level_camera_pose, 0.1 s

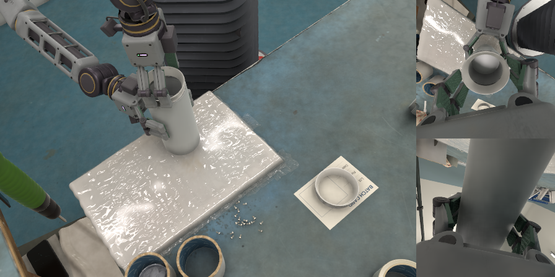R -149 630 473, 85 -1 -53, 53 0 85, 89. L -156 530 477, 0 100 1, 9 -1 100, 88. Camera 742, -10 84 54, 99 12 0
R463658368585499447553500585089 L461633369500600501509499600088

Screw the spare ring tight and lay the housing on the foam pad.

R463657368585499447553499585079 L461633369500600501545499589079
